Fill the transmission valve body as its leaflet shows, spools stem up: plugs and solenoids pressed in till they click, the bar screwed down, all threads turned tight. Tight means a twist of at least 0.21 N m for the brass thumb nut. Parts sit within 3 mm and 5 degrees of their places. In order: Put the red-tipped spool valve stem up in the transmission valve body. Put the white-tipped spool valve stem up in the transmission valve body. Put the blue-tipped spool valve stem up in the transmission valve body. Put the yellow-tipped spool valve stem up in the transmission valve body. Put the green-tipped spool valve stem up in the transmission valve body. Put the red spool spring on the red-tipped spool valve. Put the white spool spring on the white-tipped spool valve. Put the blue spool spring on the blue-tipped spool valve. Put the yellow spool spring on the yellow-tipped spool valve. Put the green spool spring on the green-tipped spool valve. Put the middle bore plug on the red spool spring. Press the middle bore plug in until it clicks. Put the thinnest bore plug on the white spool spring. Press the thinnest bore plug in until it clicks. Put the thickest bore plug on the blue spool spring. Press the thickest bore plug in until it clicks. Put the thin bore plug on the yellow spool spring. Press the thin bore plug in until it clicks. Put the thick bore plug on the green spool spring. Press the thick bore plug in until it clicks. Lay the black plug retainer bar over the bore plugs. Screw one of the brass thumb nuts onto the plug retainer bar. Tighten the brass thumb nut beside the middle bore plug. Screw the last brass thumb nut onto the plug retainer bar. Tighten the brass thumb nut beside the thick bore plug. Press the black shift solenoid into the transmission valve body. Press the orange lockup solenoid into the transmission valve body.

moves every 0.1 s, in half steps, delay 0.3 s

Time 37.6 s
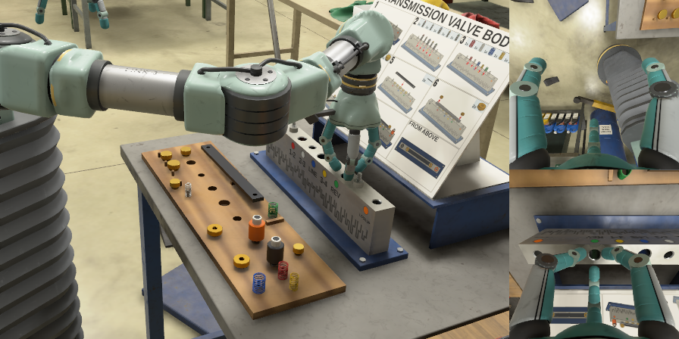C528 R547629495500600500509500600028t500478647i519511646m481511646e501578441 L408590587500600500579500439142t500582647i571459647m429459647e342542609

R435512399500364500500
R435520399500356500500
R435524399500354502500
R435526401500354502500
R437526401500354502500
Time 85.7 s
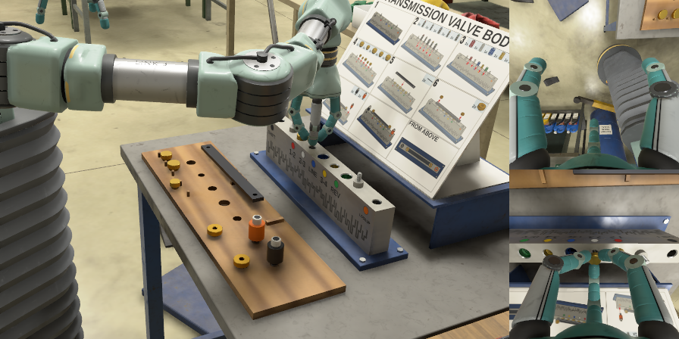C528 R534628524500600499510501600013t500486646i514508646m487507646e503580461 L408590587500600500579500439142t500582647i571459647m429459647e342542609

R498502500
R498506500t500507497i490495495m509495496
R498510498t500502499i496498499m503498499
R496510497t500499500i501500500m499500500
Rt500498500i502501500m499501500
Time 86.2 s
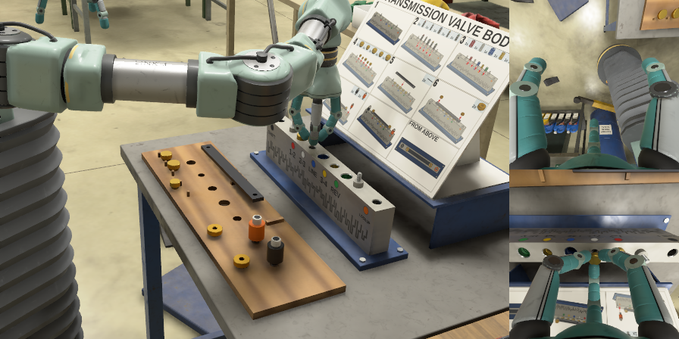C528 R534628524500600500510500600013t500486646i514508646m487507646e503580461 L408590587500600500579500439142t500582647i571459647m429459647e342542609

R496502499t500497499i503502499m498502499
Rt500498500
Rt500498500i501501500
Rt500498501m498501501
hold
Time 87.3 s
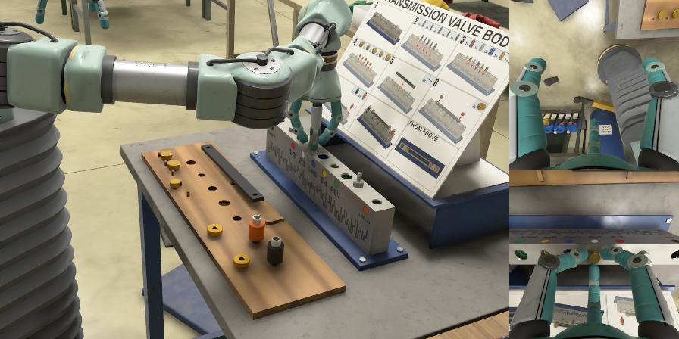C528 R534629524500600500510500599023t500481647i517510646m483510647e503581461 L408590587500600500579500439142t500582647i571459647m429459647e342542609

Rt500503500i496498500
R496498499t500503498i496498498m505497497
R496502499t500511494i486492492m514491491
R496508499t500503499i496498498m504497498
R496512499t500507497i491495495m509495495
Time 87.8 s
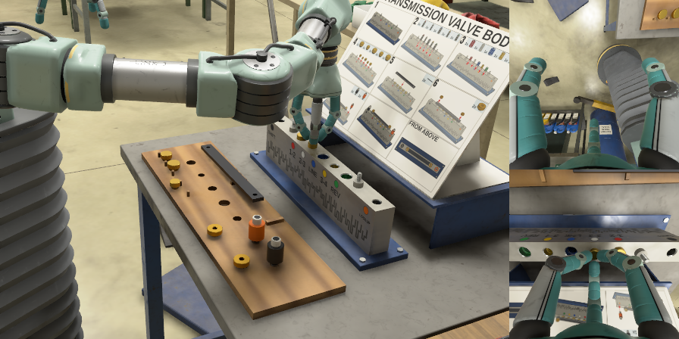C528 R534627524500600500510500600008t500488647i511507646m490506647e503579461 L408590587500600500579500439142t500582647i571459647m429459647e342542609

R496516499t500502500i498499499m503499499
R496520499t500500501i500500501m501500500
R496526499t500497502i503502503m496502503
R498530500m495503503
Rt500497502m494504504
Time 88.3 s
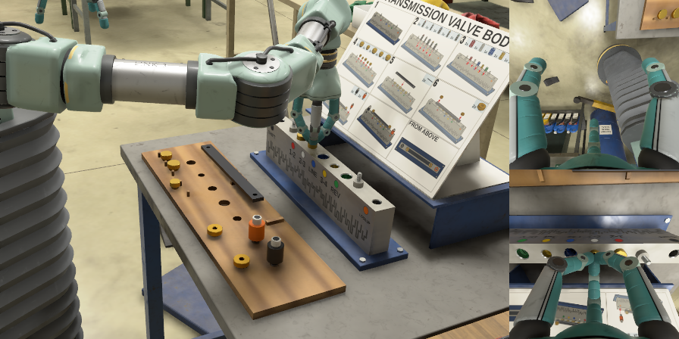C528 R534629524500600500510500599000t500492645i507504644m494503644e503580461 L408590587500600500579500439142t500582647i571459647m429459647e342542609

Rt500496502i504503504
Ri505504504m493505504
Rt500496502i506504504m493506505
Rt500496502i507505504m491506505
R498524498t500495503i508505505m491507506
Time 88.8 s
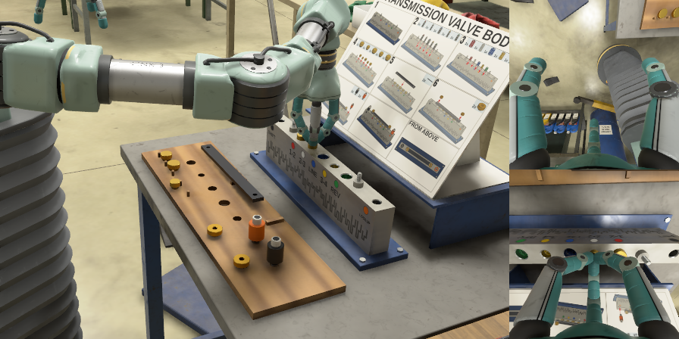C528 R534629524501600501510499599000t500491645i506503644m494503644e503581461 L408589587500600500579500439142t500582647i571459647m429459647e343542609

R496506497i508506506m490508506
R494486499t500489503i513509506m485511506
R475476502500496502500t500479502i523515505m475516505
R452470507500490500500t500483499i528517503m472518503
R417472511502478500500t500492499i511506499m490505499
R393482513500466498500t500500499i499499498m502498498
R378496519500456500500i494496498m507495498
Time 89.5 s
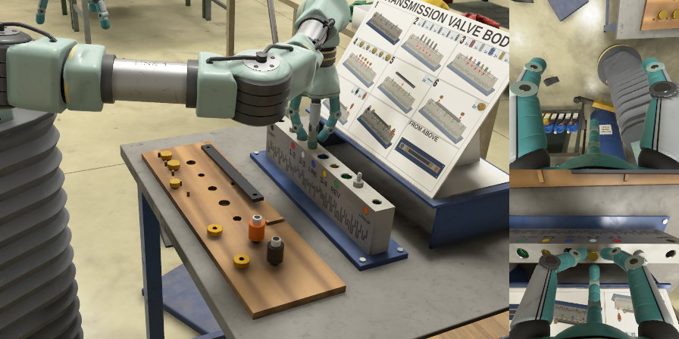C528 R532627524500600500509500600035t500475648i521513649m477514649e503580461 L409590588500600500579500439142t500582647i571459647m429459647e342542609

R375508521500452500500
R375514521500452502500
R375516521500452502500
R375518521500452502500
R375518521500452500500
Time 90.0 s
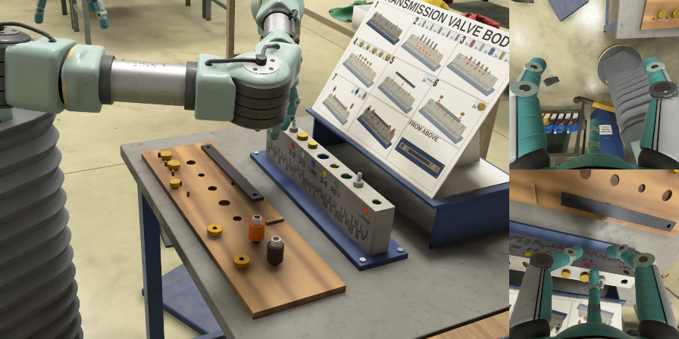C528 R511626528501600500483500599040t500472647i524515647m475514647e503580459 L408589587500600500579500439142t500582647i571459647m429459647e342542609

R376520519500452500500
R376522519500452500500
R378526519500454502500
R381528520500458502500
R398528516500468502500
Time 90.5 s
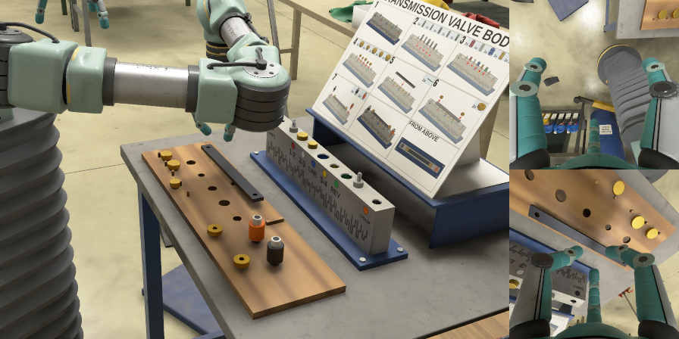C528 R486630533501600500451500587040t500472647i524514647m476514647e502584464 L408590587500600500579500439142t500582647i571459647m429459647e342542609

R421526512
R452518507500490500500
hold
hold
hold
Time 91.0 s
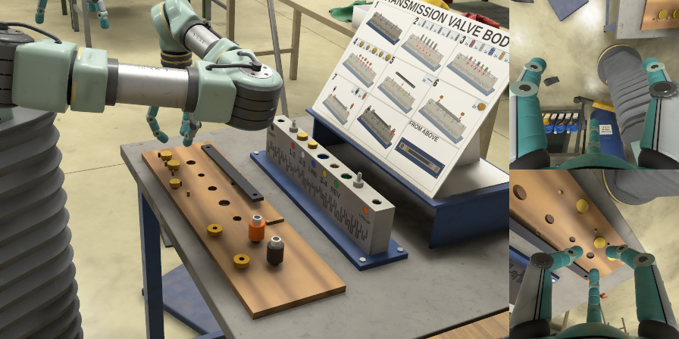C528 R465636536500600500432500573040t500472647i524514647m476514647e500589476 L408590587500600500579500439142t500582647i571459647m429459647e342542609

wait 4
R498498498
hold
hold
R498514500
R498534500
R498556502500498500500
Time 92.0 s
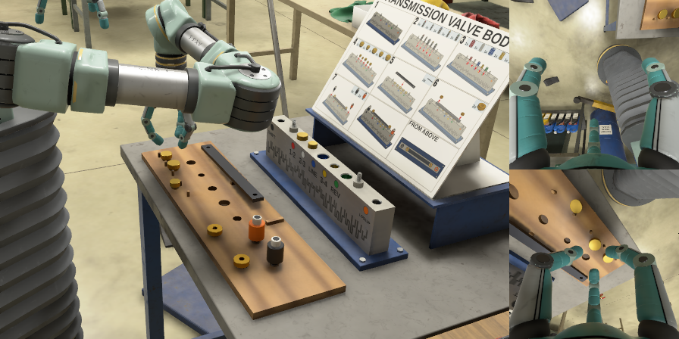C528 R464637537500600500431500572040t500472647i524514647m476514647e500590478 L408590587500600500579500439142t500582647i571459647m429459647e342542609

R498564502t500505500i496497500m504497500
R498560500t500506500i495497500m505497500
R498548500500498500500t500506500i495497500m505497500
R498528500t500506500i495497500m505497500
Rt500501499i499499499m502499499
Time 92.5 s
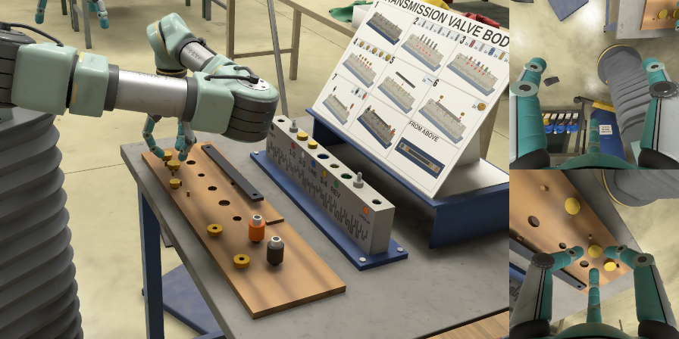C528 R464646537500600500430500572035t500475647i522513647m477513647e499595477 L408590587500600500579500439142t500582647i571459647m429459647e342542609

Rt500505498i494496497m506497497
R496500497t500508497i489494495m511494495
Rt500511495i486492493m514492493
hold
R500488498
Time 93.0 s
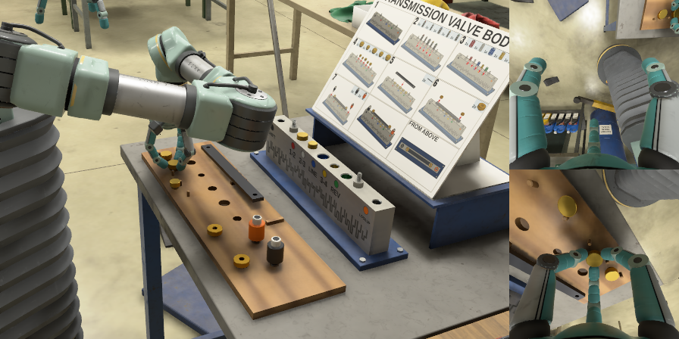C528 R464651537500600500430500571023t500481646i517510646m483510646e498599476 L408590587500600500579500439142t500582647i571459647m429459647e342542609

R505468497
R524450488500506500500
R550438476500516500500
R579438464500528500500
R598440455500538500500
R609446450500542500500
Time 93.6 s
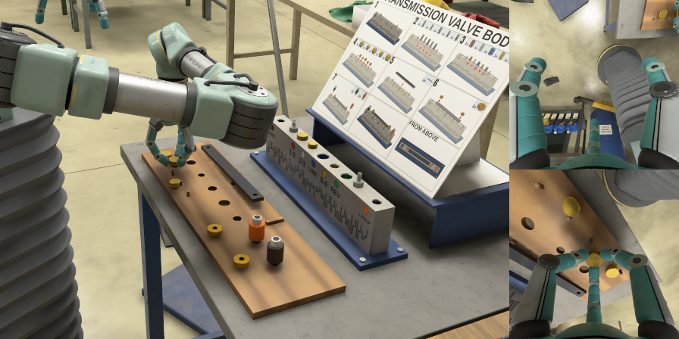C528 R465648537500600500430500571021t500482646i516510646m483510646e499597476 L408590587500600500579500439142t500582647i571459647m429459647e342542609

R615450449500546500500
R617454452500546500500
R619458454500546500500
R619460454500546498500
R620462456500546498500
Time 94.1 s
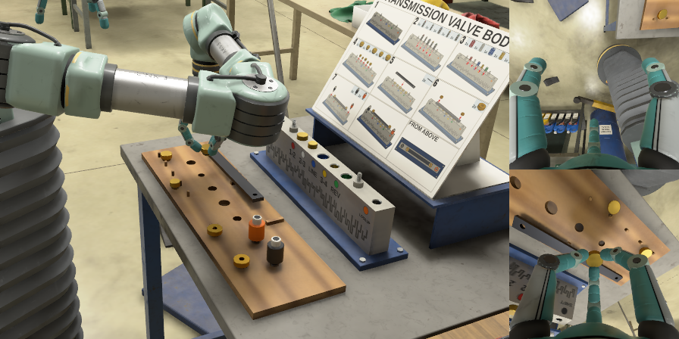C528 R484637528500600500450500586021t500482646i516510646m483510646e502588461 L408590587500600500579500439142t500582647i571459647m429459647e342542609

R622468458500546498500
R624470461500546498500
R625478467498546498500
R626484473498542498500
R614494486500534500500
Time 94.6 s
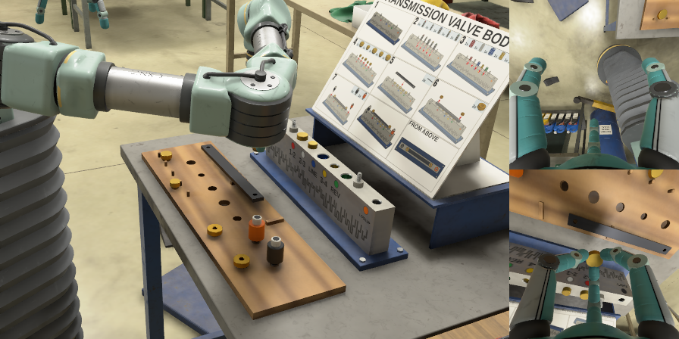C528 R509629519499600500480499598021t500482646i516510646m483510646e502582449 L408590587500600500579500439142t500582647i571459647m429459647e342542609

R592502496500522498500
R561506501
R530506503
R510500502m512491494
hold
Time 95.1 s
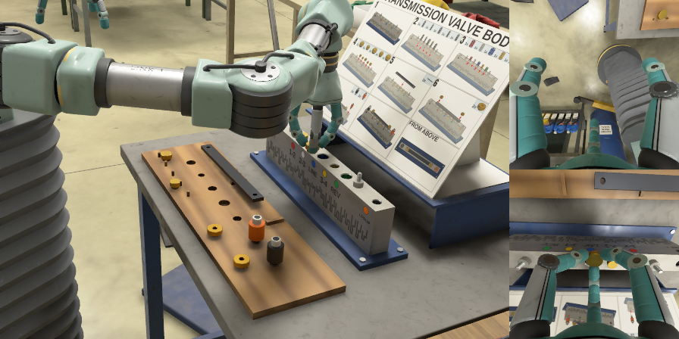C528 R534627514499600500508500600021t500482646i516510646m483510646e503579451 L408590587500600500579500439142t500582647i571459647m429459647e342542609

hold
hold
hold
hold
hold
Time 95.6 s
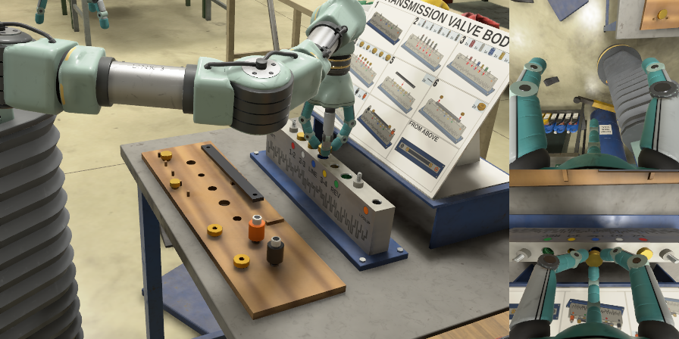C528 R538628514500600500510500600021t500482646i516510646m483509646e503580453 L408590587500600500579500439142t500582647i571459647m429459647e342542609

R494496501
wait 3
R496500499
R496504499t500508497i491494496m510494495
R496508499t500503499i497498499m503498499
R498510500t500499500i501500500m499500500
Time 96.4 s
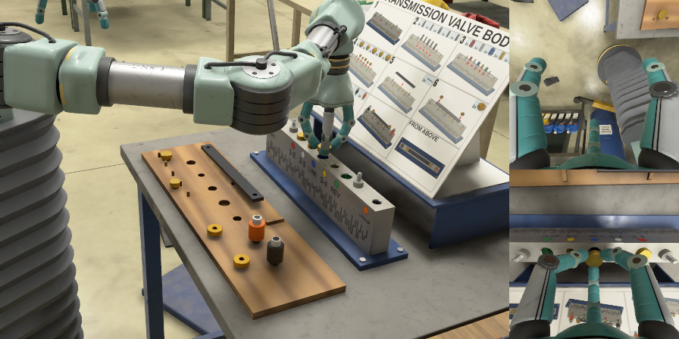C528 R538628514500600500510500600021t500482646i516510646m483509646e503580453 L408590587500600500579500439142t500582647i571459647m429459647e342542609

Rt500498500i502501500m498501500
R496502499t500498500m498501500
Ri501501500
R496498499
hold
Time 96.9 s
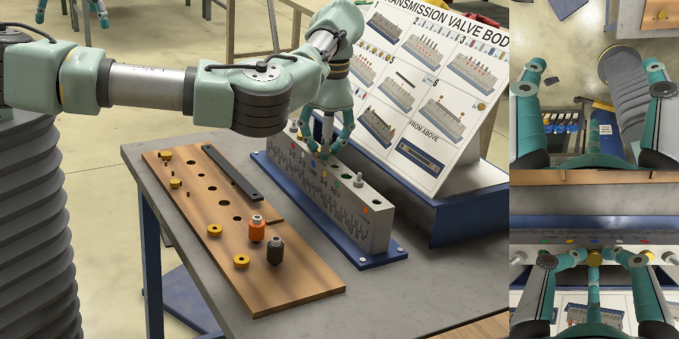C528 R538630514500600500510500600026t500479646i518510646m481510646e503581454 L408590587500600500579500439142t500582647i571459647m429459647e342542609

Rt500499500i501501500m499501500
R498492500t500498500
R496482499i501501500m499501500
R496478499t500504500i497498500m504498500
R496480499t500504500
Rt500504500i497498500m504498500
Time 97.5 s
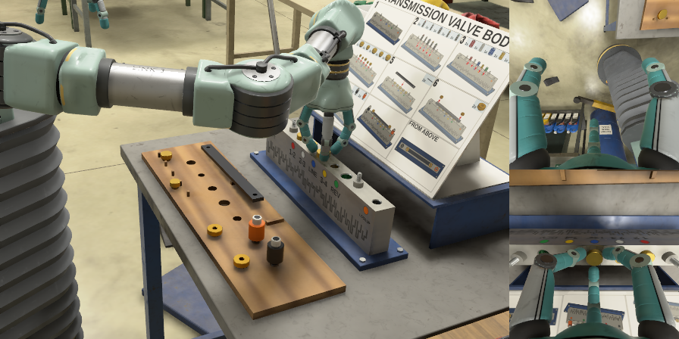C528 R538630514500600500510500600030t500477646i520512646m480511646e503581453 L408590587500600500579500439142t500582647i571459647m429459647e342542609

Rt500504500i496498500m505498500
Rt500504500i496498500
R498498500t500503500i496498500
R498502500t500507497i491494495m510494495
R496506499t500501500i499499500m501499500
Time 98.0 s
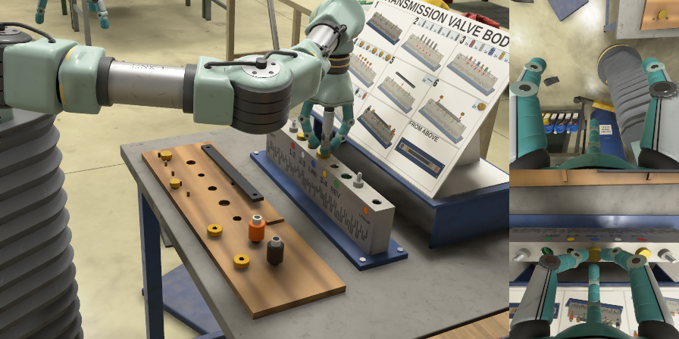C528 R538627514500600500509500600019t500483646i515509646m485508647e503579454 L408590587500600500579500439142t500582647i571459647m429459647e342542609

R496512499t500507497i491495495m510494495
R496516499t500497502i503502502m497502502
R496522497m496503502
R496526499i505503503
R498528500i506503504m493505504
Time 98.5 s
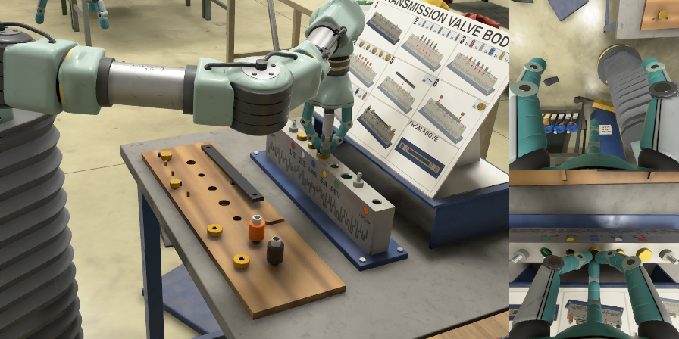C528 R538629514500600500510500600003t500488645i507504643m493504644e503580454 L408590587500600500579500439142t500582647i571459647m429459647e342542609

R498528502t500495503i507504505m492505505
Ri508504505m491506505
Rt500494503i509505505m490506505
Rt500494504i510506506m489507506
Ri511507506m488508506
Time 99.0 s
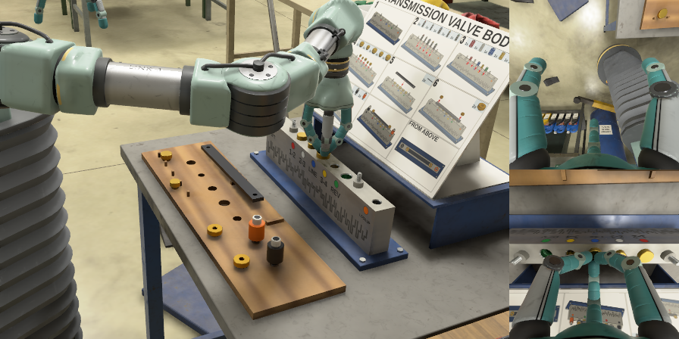C528 R538629514501600501510499600003t500488645i508504644m492504644e503581454 L408589587500600500579500439142t500582647i571459647m429459647e343542609

R498524500t500493504i512507506m487509506
R498506500i513508507m486509507
R492484501t500488504i518510507m482511507
R469474501500492502500t500480503i525515505m475516505
R439470501500480502500t500489499i524515503
R401476499500460500500t500498498i505503499m498501498
R371486498500440500500t500504498i493496497m508495497
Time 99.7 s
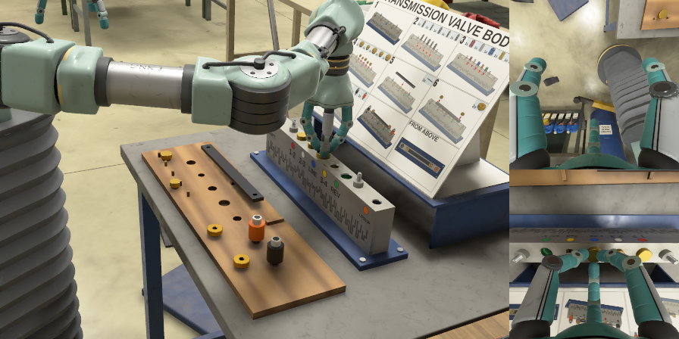C528 R538628514500600500509500600024t500479649i516509648m482511649e503580454 L408590588500600500579500439142t500582647i571459647m429459647e343543609

R352502501500426500500m509494497
R350510503500420500500i494496498
R350518503500418502500t500501500
R352522503500418502500m501499500
R352524503500418502500
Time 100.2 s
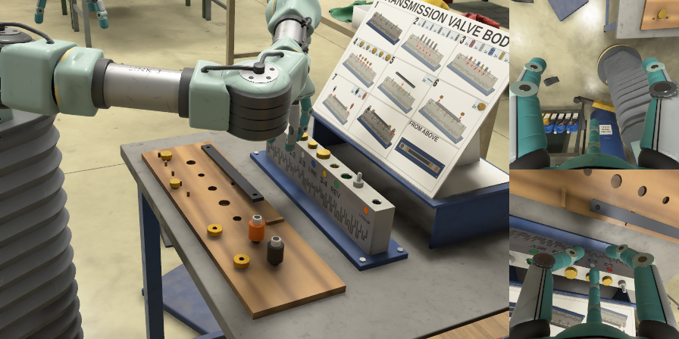C528 R516626515501600500475500597037t500475647i523514647m477513647e502579447 L408589587500600500579500439142t500582647i571459647m429459647e342542609

R350526503500418502500i499500500
R352528501500420502500
R358530502500424502500 L496498499
R380532501500444502500
R409528502500464502500
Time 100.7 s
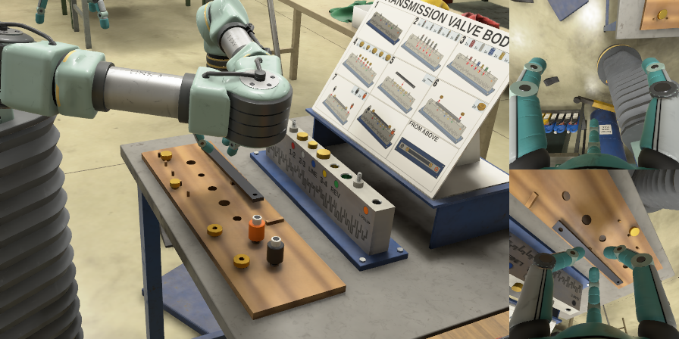C528 R486631516501600500426500567033t500475647i522512647m478512647e502582448 L408590587500600500579500439142t500582647i571459647m429459647e342542609

R443520499
hold
hold
hold
hold
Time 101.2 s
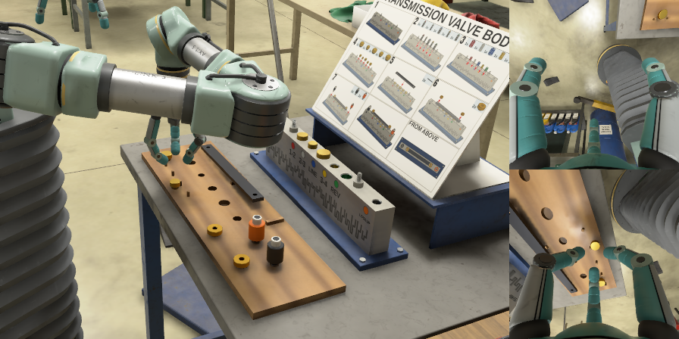C528 R466637517500600500408500540033t500475647i521512647m479512647e502587457 L408590587500600500579500439142t500582647i571459647m429459647e342542609

hold
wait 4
R500516502500504498500
R501534504500510498500
R501556506500516500500
R501564506500520500500t500505500i497498500m504498500
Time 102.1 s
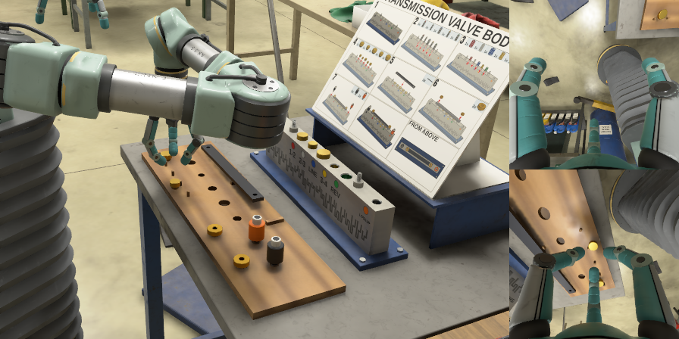C528 R466637516500600500408500540033t500475647i521512647m479512647e502587457 L408590587500600500579500439142t500582647i571459647m429459647e342542609

R499562504i491495500m509495500
R498550502t500506500i496497500m505497500
R496530499t500505500i495497500m505497500
Rt500501499i498499499m502499499
Rt500503498i494497497m506497497
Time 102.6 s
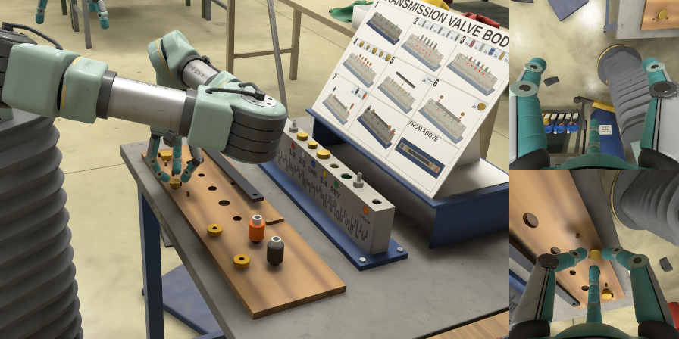C528 R467649518500600500413500549023t500480647i517510647m484509647e501594457 L408590587500600500579500439142t500582647i571459647m429459647e342542609

Rt500507496i489494494m511494494
Rt500510496i487492493m514492493
hold
R502484498500502500500t500509496
R509464497i488494494m512493493
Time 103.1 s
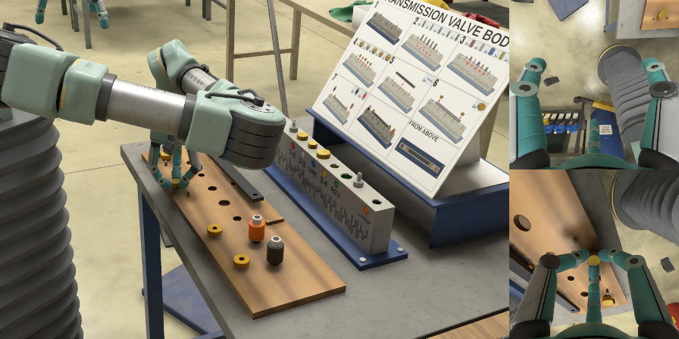C528 R466651518500600500413500549016t500483646i514508646m486508646e500596457 L408590587500600500579500439142t500582647i571459647m429459647e342542609

R532444491500512500500
R566434480500528500500
R598432471500546500500
R619436464500558500500
R629442464500564500500
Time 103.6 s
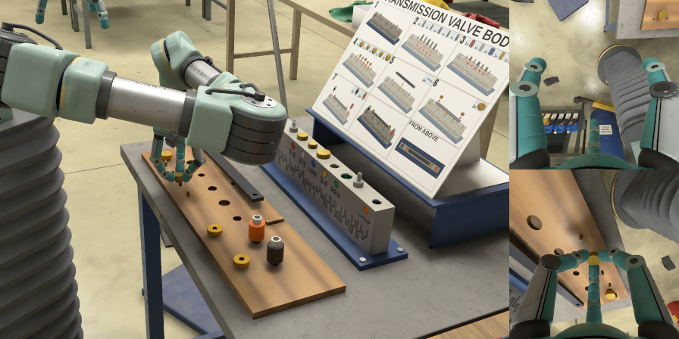C528 R469646517500600500415500552016t500483646i514507646m487507646e501594456 L408590587500600500579500439142t500582647i571459647m429459647e342542609

R635448465500568500500
R637450467500568498500
R638454469500568498500
R640460469500568498500
R642464474500568498500
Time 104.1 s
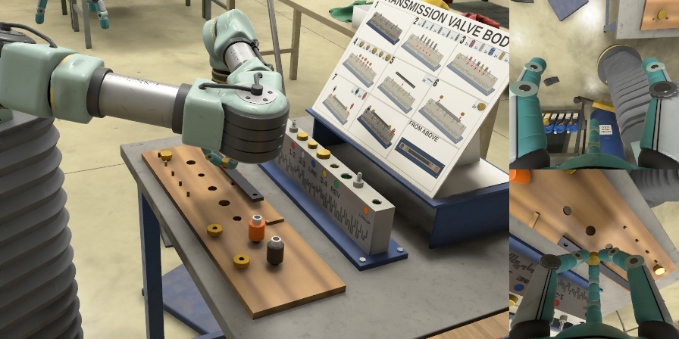C528 R495634510499600500444499583016t500483646i514507646m487507646e501585442 L408590587500600500579500439142t500582647i571459647m429459647e342542609

R643472478498568498500
R644480484498564498500
R629492492498554498500
R605502502500536498500
R572506507500520498500
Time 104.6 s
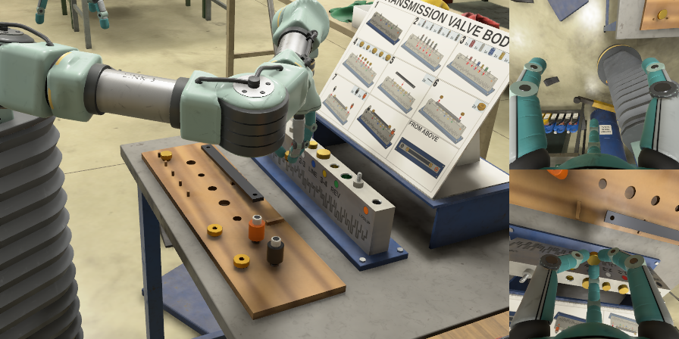C528 R524627504499600500489500599016t500483646i514507646m487507646e500581438 L408590587500600500579500439142t500582647i571459647m429459647e342542609

R538504506
hold
hold
hold
hold
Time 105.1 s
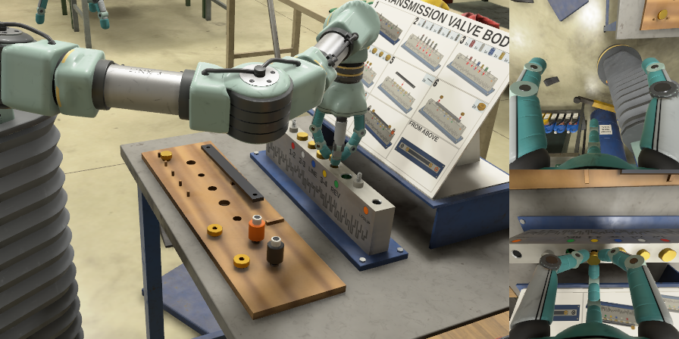C528 R542628504499600500510500599016t500483646i514507646m487507646e502580447 L408590587500600500579500439142t500582647i571459647m429459647e342542609

R495502503m512492493
R495506505t500507497i491495496m509494495
R495510505t500502499i497498499m503498499
R496510501t500499500i501500500m500501500
Rt500498500i502501500m498501500
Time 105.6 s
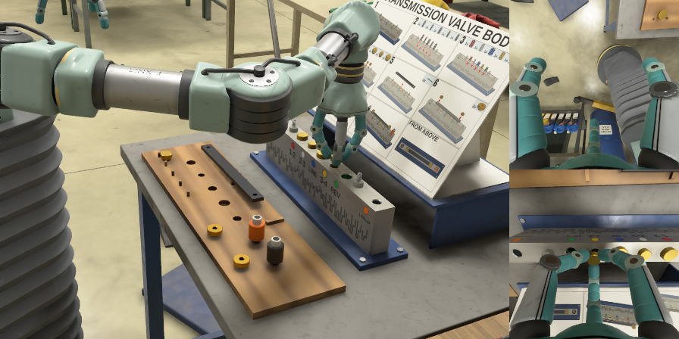C528 R543628505500600500510500599016t500483646i514507646m487507646e502580447 L408590587500600500579500439142t500582647i571459647m429459647e342542609

R496502499t500498500
hold
hold
Ri501501500m498502500
Rt500499500i502502500
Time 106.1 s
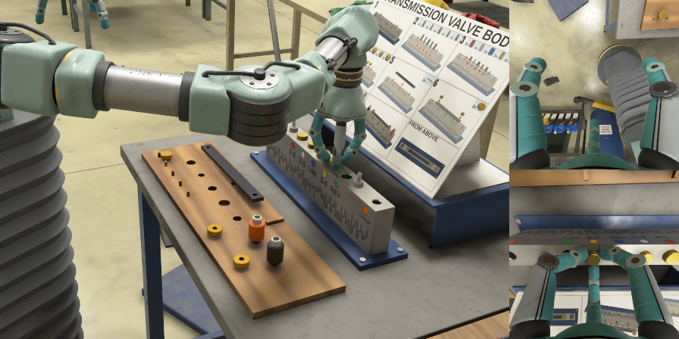C528 R542630505500600500510500599021t500481646i516508646m485508646e502581447 L408590587500600500579500439142t500582647i571459647m429459647e342542609

Rm498502500
hold
hold
R496494499
hold
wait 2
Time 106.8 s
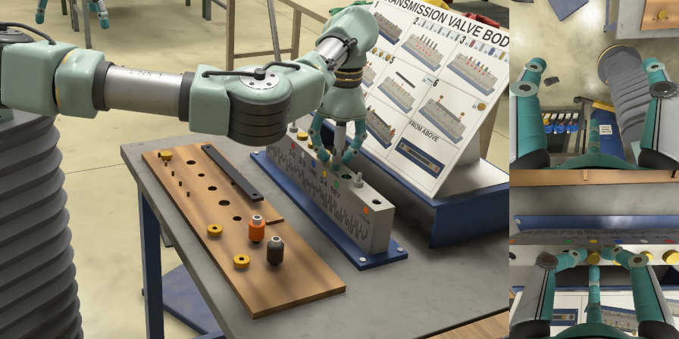C528 R542630505500600500510500599025t500479646i518510646m482510646e502581448 L408590587500600500579500439142t500582647i571459647m429459647e342542609

R496488497
R497480495t500503500i497499500m503498500
R497478495t500509500i492496500m504498500
R496484497t500504500i496498500m504498500
Rt500504500i496498500m504498500
Rt500503500i497498500m504498500
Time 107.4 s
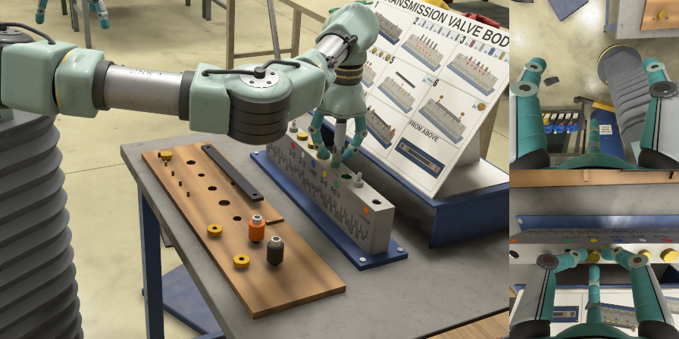C528 R542628505500600500510500599022t500481646i517510646m483510646e502580447 L408590587500600500579500439142t500582647i571459647m429459647e342542609

Rt500501500i499499500m502499500
R496500499t500507496i490494494m510494494
R496504499t500501500i499499500m502499500
R496510499t500508496i490494494m510494494
R496514499t500515491i480489486m519489486
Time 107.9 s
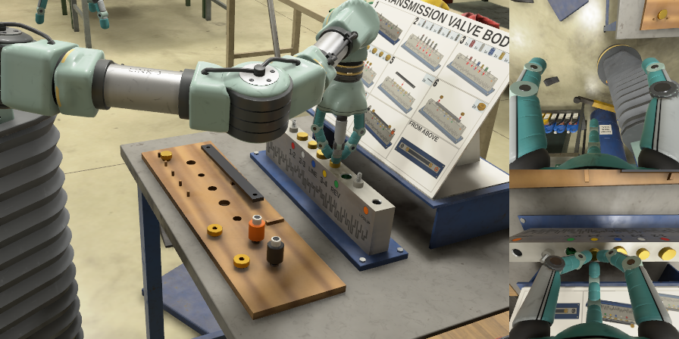C528 R542627505500600500510500599010t500487646i511506646m489507646e502580447 L408590587500600500579500439142t500582647i571459647m429459647e342542609

R496518499t500521486i474485478m526485478
R498522500t500516490i479489484m520489484
R498526502t500512494i484492489m515492490
R498528502t500507497i489494494m510495494
Rt500504499i494497497m505498497
